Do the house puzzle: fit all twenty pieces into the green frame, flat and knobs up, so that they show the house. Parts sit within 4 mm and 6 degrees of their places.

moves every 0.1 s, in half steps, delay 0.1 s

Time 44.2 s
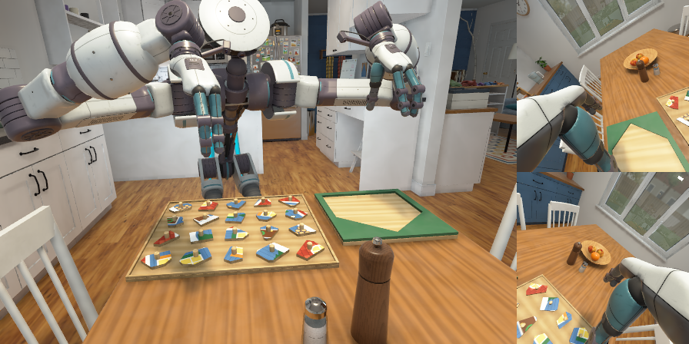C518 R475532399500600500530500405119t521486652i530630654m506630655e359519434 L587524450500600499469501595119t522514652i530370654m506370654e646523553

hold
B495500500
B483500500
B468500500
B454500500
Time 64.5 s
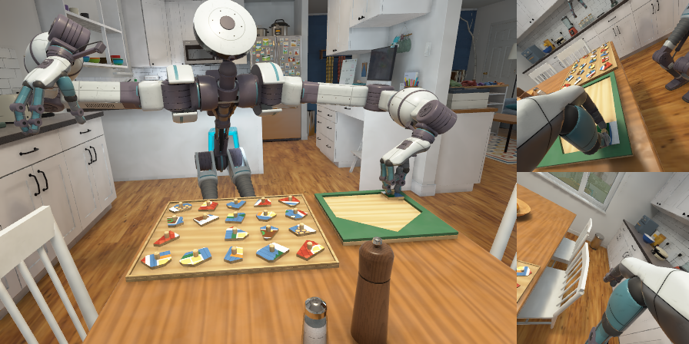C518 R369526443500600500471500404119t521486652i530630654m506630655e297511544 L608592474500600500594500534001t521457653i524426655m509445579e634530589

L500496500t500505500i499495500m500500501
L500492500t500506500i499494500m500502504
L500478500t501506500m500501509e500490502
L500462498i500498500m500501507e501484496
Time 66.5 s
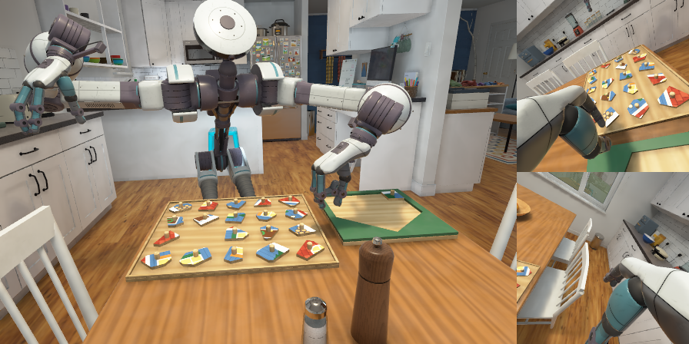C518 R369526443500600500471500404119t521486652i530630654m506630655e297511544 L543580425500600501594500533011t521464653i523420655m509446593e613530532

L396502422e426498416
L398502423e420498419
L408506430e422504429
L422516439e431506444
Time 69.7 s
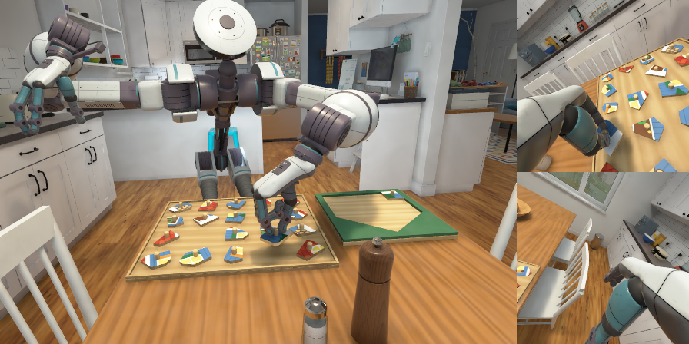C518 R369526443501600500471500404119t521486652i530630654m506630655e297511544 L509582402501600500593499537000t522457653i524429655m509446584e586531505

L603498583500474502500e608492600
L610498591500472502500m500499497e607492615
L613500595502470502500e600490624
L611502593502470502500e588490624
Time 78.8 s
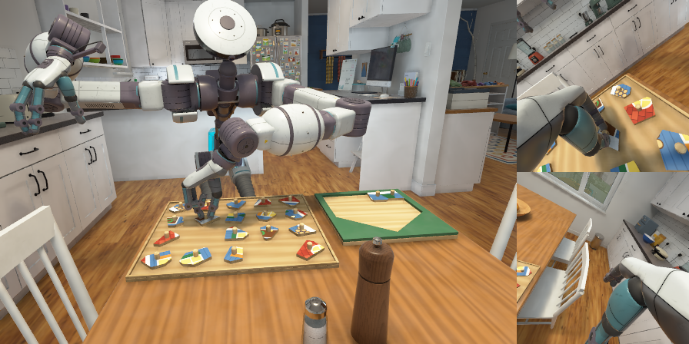C518 R369526443500600500471500404119t521486652i530630654m506630655e297511544 L459593444500600500600500496000t521458653i524430655m509446589e578538501

L511444502500494500500m500500496e515462503
L525446505500484500500
L562464515500464500500m500500496
L596486525500446500500e601468575
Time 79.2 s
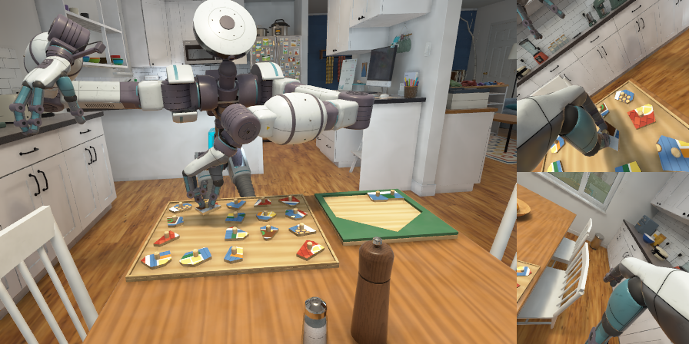C518 R369526443501600500471500404119t521486652i530630654m506630655e297511544 L461584444500600500600500502000t521458653i524430655m509446585e582531502

L624496532500432500500m500500496e618464598
L634498534500426500500e616472613
L637500536500424500500m500499497e605478617
L635500536500424500500e591484617
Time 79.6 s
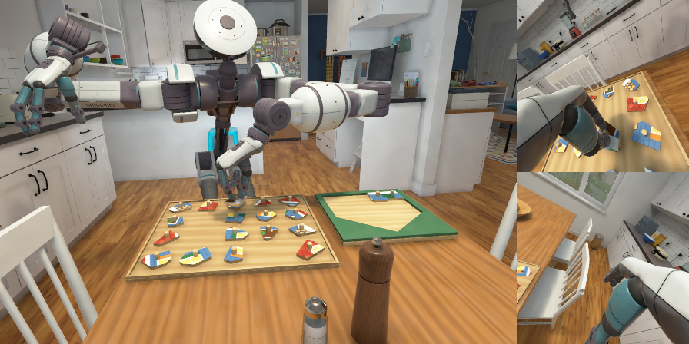C518 R369526443501600500471500404119t521486652i530630654m506630655e297511544 L485582450501600500589500546000t521458653i524430655m509446580e604525521

L635498536500422500500e579490618
L634498534500422500500e566496614
L636500534500422498500e554500608
L636500534502422498500e542500598
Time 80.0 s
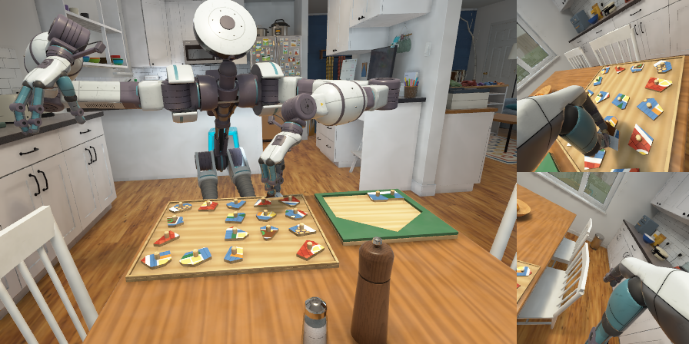C518 R369526443501600500471500404119t521486652i530630654m506630655e297511544 L514581457499600500551501586000t521458653i524430655m509445579e622523546

L636500534502422498500e538498595
L636500534502422498500e528498584
L636500534501422496500e522498575
L634502532501422496500e516498562
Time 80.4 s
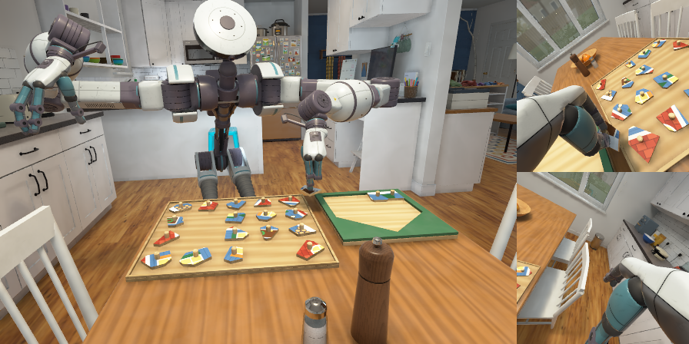C518 R369526443501600500471500404119t521486652i530630654m506630655e297511544 L542581465499600500496500600000t521458653i524430655m509445579e630523568

L630502531501426496500e512496553
L621504528504432497500e508494541
L600510524504444497500
L575520519503456495500
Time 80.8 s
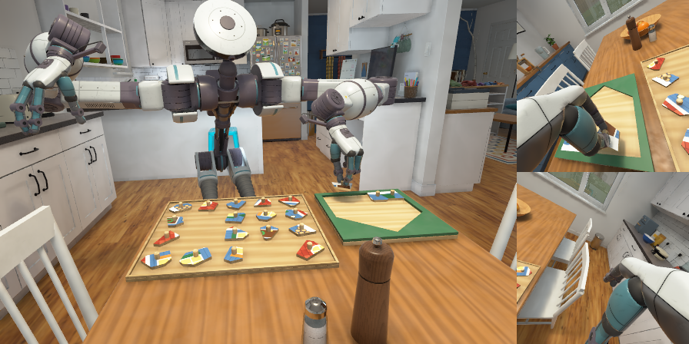C518 R369526443501600500471500404119t521486652i530630654m506630655e297511544 L570581471499600499446500584000t521458653i524430655m509445579e633522581

L547532512501472496500
L525536505502484498500
L509530502
L502516500
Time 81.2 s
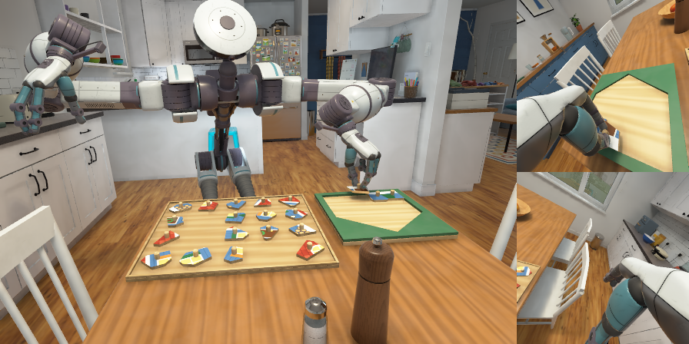C518 R369526443500600500471500404119t521486652i530630654m506630655e297511544 L581587474499600499428500569000t521458653i524430655m509445579e634524585

L500506498
hold
hold
hold
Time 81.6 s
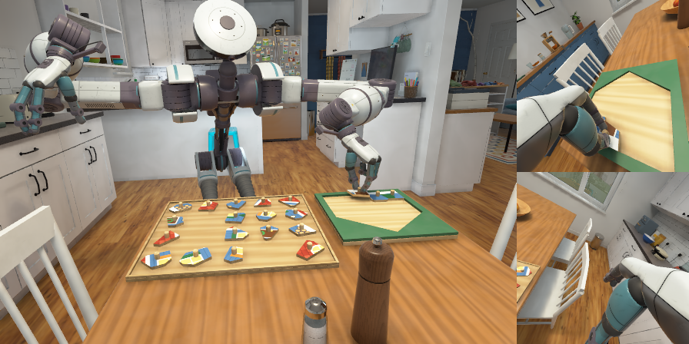C518 R369526443500600500471500404119t521486652i530630654m506630655e297511544 L582589474500600500427500569000t521458653i524430655m509445579e634525584

hold
L502502498500498500500
L504504497
L502508498
L502510500
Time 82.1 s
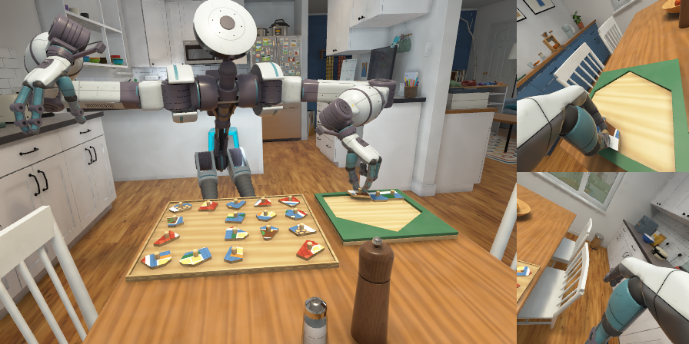C518 R369526443500600500471500404119t521486652i530630654m506630655e297511544 L582590474500600500427500568000t521458653i524430655m509445579e634525584

L500510500
L500508502
L500506502t502491498m500499500
L503506504
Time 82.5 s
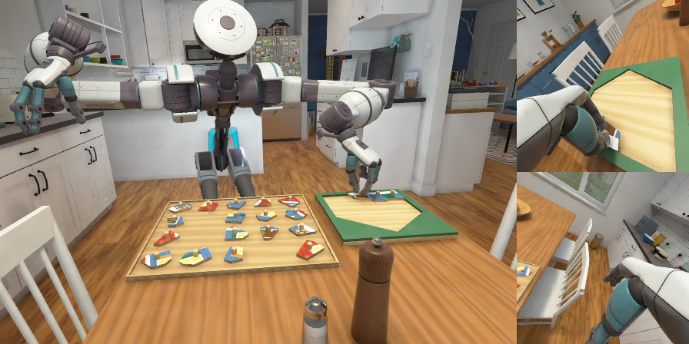C518 R369526443500600500471500404119t521486652i530630654m506630655e297511544 L582592474500600500427500568000t521458653i524430655m509445579e634526584

hold
hold
L500500502
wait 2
Lt501494498i501507498
L500498500t500498499i500502499
Lt500501500i500499500
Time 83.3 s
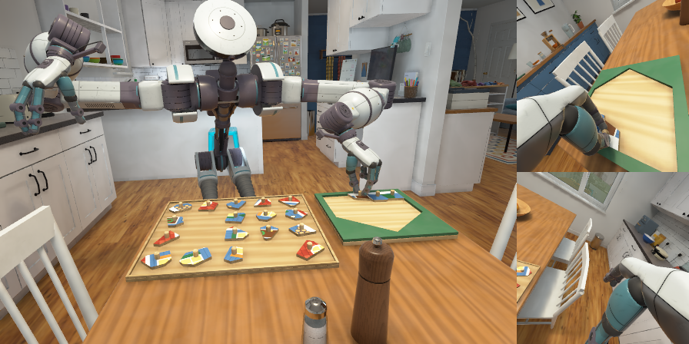C518 R369526443500600500471500404119t521486652i530630654m506630655e297511544 L582592474500600500427500568000t521458653i524430655m509444579e634526585

hold
Lt500501500i500499500
L500498500t500501500i500499500
L500496500t500503500i499497500
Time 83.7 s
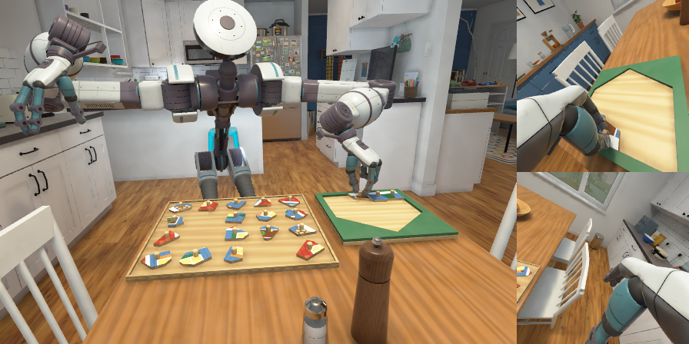C518 R369526443500600500471500404119t521486652i530630654m506630655e297511544 L582592475500600500427500568003t521459653i524428655m509444579e634526585

L500492500t500506500i499492500m500502503
L500478500t500505500m500501504
L500464498t500502500m500501509e499482496
L493456493500504500500m500499506
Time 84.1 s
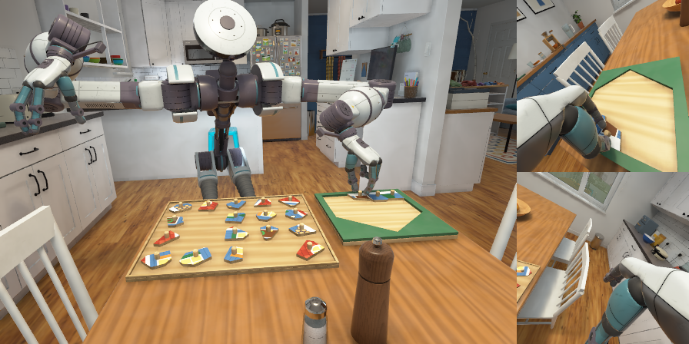C518 R369526443500600500471500404119t521486652i530630654m506630655e297511544 L582590475500600500427500568010t521464653i523422655m509445581e634525585

L481458483500512500500m500500504
L454472458502530500500m500500503
L426488432502546500500m500500503
L407498413500558500500e484502422
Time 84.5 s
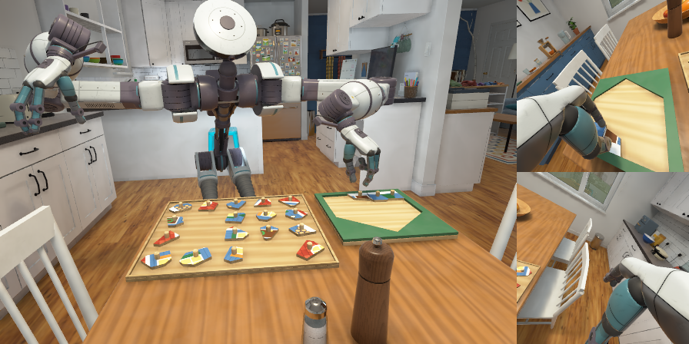C518 R369526444500600500471500404119t521486652i530630654m506630655e297511544 L578582471500600500434500575011t521464653i523420655m509445588e633522581

L399500407498564502500m500500503e479496417
L395500403498566502500e473498411
L395500405498566502500e469502410
L395500405498566502500m500500502e463504407
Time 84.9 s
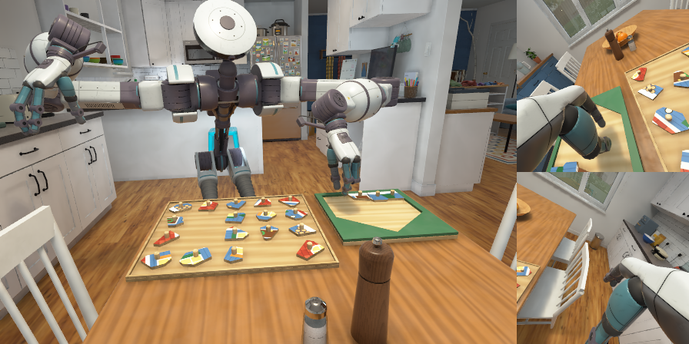C518 R369526443500600500471500404119t521486652i530630654m506630655e297511544 L557581452501600501473499596011t521464653i523420655m509445591e629522562

L397504407498564502500e459506408
L409508415498558502500e456508415
L422518429498550502500e458512426
L444524447496536503500e466514445
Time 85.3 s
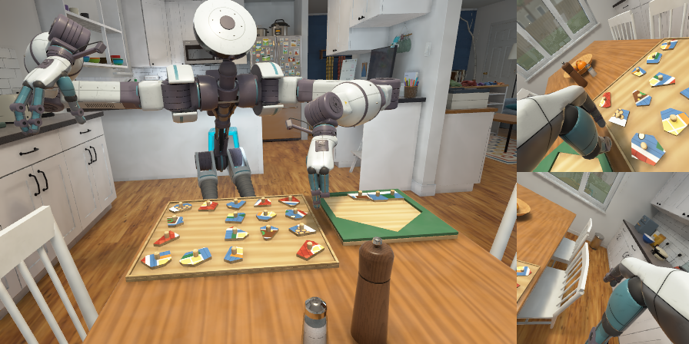C518 R369526443500600500471500404119t521486652i530630654m506630655e297511544 L536582433501600501518498598011t521464653i523420655m509445593e620523542

L463530466496524503500e478518467
L483522483498512502500e489514486
L495514493e495508493
hold
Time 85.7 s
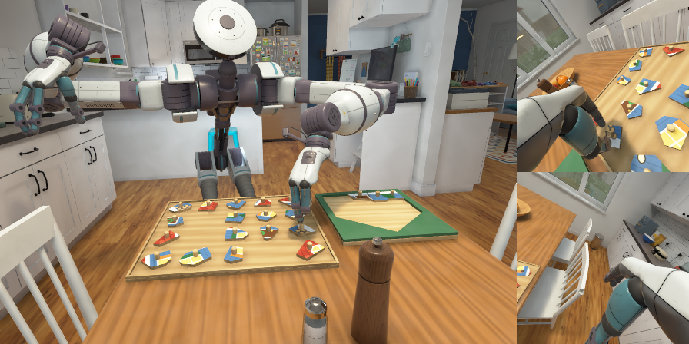C518 R369526443500600500471500404119t521486652i530630654m506630655e297511544 L527587424501600500537499593011t521464653i523420655m509445593e614525534

L500502500
hold
hold
hold
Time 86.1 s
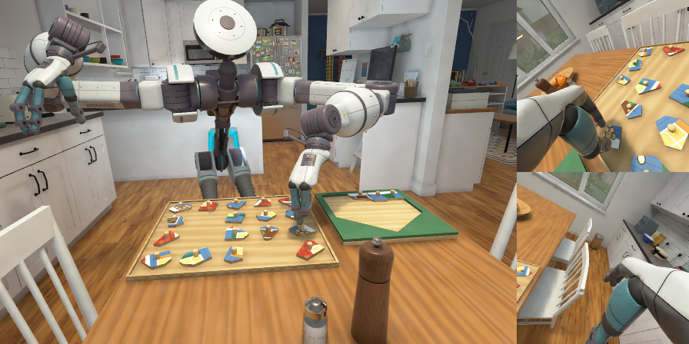C518 R369526443500600500471500404119t521486652i530630654m506630655e297511544 L527588424500600500537500593011t521464653i523420655m509445593e614526534

L500506500
L498514500t500499500i500502500
L498520500t500496500i500505500
L500520500
L500518500t500496500i501505500
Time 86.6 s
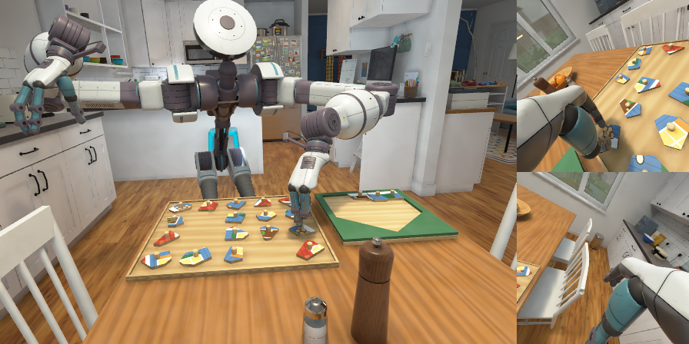C518 R369526443500600500471500404119t521486652i530630654m506630655e297511544 L527590424500600500537500593009t521463653i523422655m509445593e614527534

L500516500t500496500i501505500
L500512500i501505500
L500508500t500496500i500505500
Lt500499500i500502500
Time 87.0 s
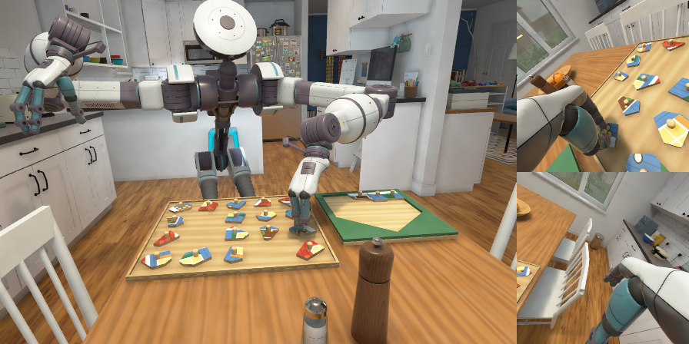C518 R369526443500600500471500404119t521486652i530630654m506630655e297511544 L527593424500600500537500593001t521458653i524428655m509445593e614529534

Lt501496499i501504498m500500498
Lt501492498i501508497m500501496
L500500500t501491497i501509497
L500482502t501491497i501509497m500500496
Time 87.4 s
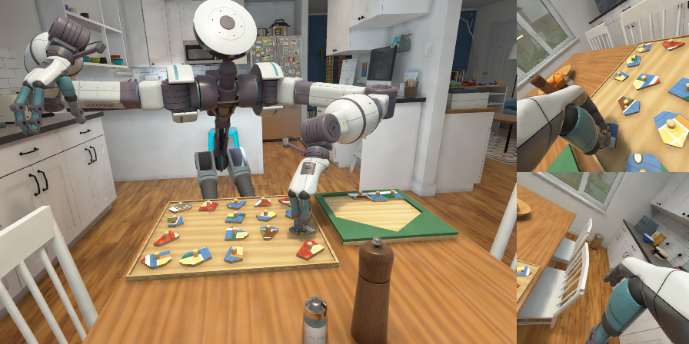C518 R369526443500600500471500404119t521486652i530630654m506630655e297511544 L527593424500600500537500593000t521458653i524429655m509446591e614529534

L502460502m500500496
L508446509500494500500m500500496e510470510
L515448526500486500500t501493498i501508498m500500496e516470521
L535464559500464500500t501496499i501505499m500500496e534478551
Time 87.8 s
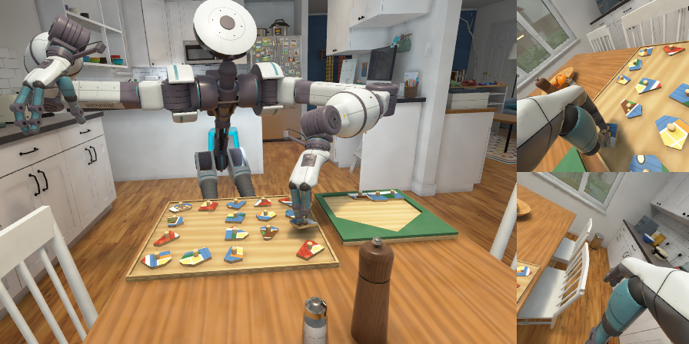C518 R369526443500600500471500404119t521486652i530630654m506630655e297511544 L527587425500600500536500593000t521457653i524429655m509446586e615526534

L557484591500444500500i501504499e542490572
L574498614500428500500i501506498m500499497e549498591
L580498624502422500500t501494499i501507498e540500586
L578500624502422498500t501493499i501508498m500499498e533500577
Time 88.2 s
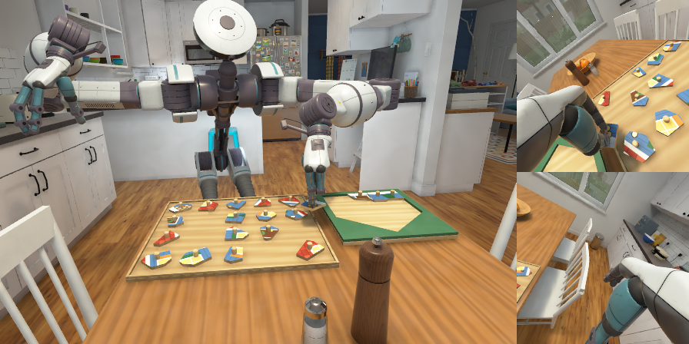C518 R369526443501600500471500404119t521486652i530630654m506630655e297511544 L538582442500600499500501600000t522457653i525429655m509446582e623523549

L572502615502428498500t501492498m500499498e527500570
L558512595504440497500t501491497i502509497e517506550
L546520573504454497500e508506531
L529532546504470497500i501509497m500500499
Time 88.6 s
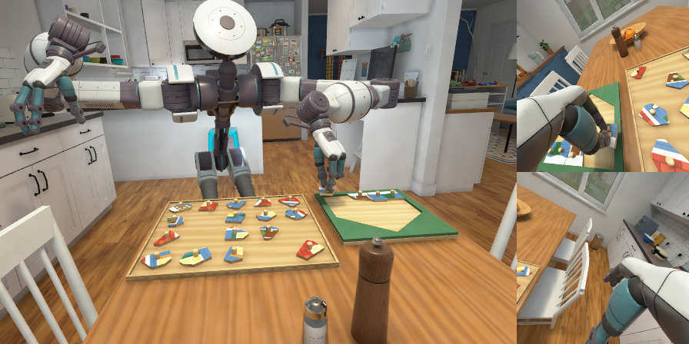C518 R369526443501600500471500404119t521486652i530630654m506630655e297511544 L553582466499600499451501587000t522457653i525429655m509444580e629524565

L515536526504484497500
L506528509
L500516502t501494499i501506498
Lt500497500i500504499m500501501
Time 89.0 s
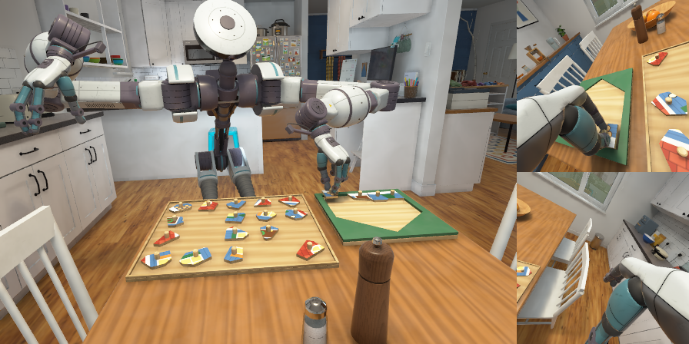C518 R369526443500600500471500404119t521486652i530630654m506630655e297511544 L557589472500600500439500579000t521457653i524430655m509444579e630526568

Lm500501503
Lm500501504
Lt501495499
hold
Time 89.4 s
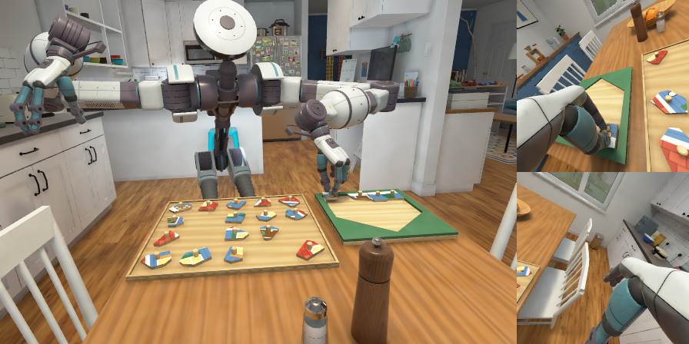C518 R369526443500600500471500404119t521486652i530630654m506630655e297511544 L557589472500600500439500579000t521458654i524429655m509445581e630527568

hold
L502502498500502500500
L503502495500504500500
L503506495500504500500
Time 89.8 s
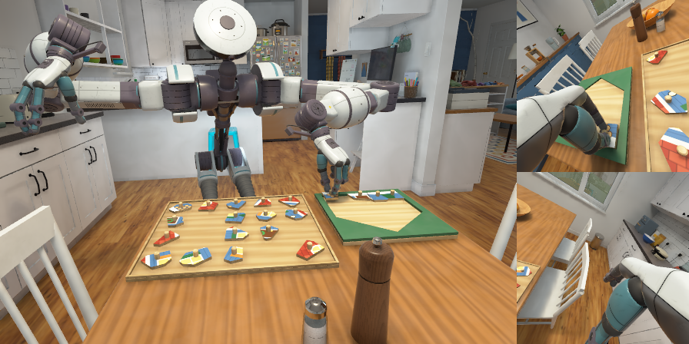C518 R369526443500600500471500404119t521486652i530630654m506630655e297511544 L557590472500600500439500579000t521458653i524429655m509445583e630527568

L502508498
L500512500
L500510502
L498508502
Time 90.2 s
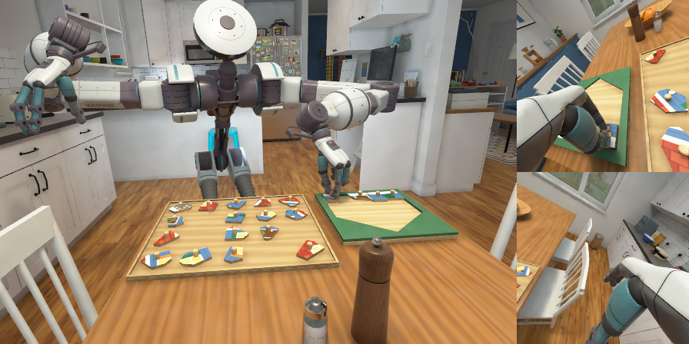C518 R369526443500600500471500404119t521486652i530630654m506630655e297511544 L558591472500600500441500580000t521458653i524429655m509445583e630528568

L496504503
L496502503
hold
hold
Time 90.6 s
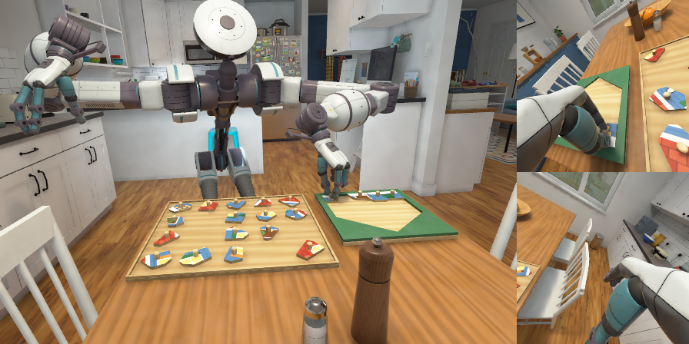C518 R369526443500600500471500404119t521486652i530630654m506630655e297511544 L557592472500600500440500580000t521457653i524429655m509445583e630528568

hold
Li501505498m500500501
Lt500495498i501506498
Li501505498m500500499
Lt500496499i501504499m500500499
Lt500497499i500503499
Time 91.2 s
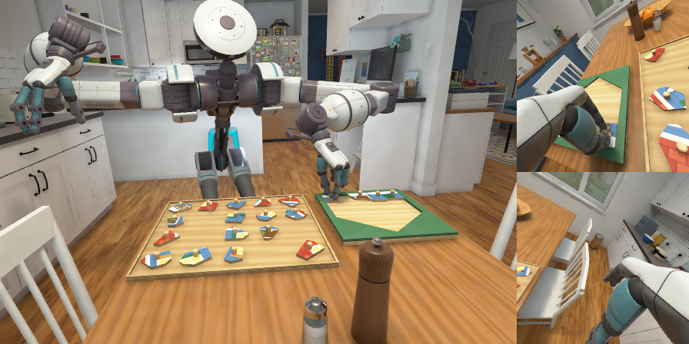C518 R369526443500600500471500404119t521486652i530630654m506630655e297511544 L557592472500600500441500580000t521458653i524429655m509445583e630528568

Lt500499500i500501500m500500501
L498498500t500501500i500499500
hold
Lt500501500i500499500
Lt500501500
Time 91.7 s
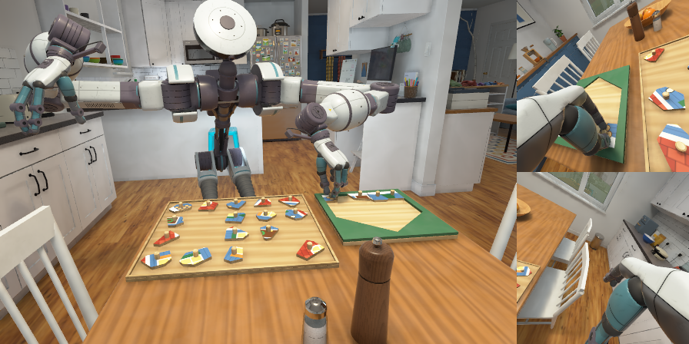C518 R369526443500600500471500404119t521486652i530630654m506630655e297511544 L557592472500600500441500580002t521459653i524428655m509445583e630528568

Lt500503500i499497500
L502496500t500506500i499492500m500500502
L502492500t500505500i499493500m500502504
L500478500t500502500m500502505
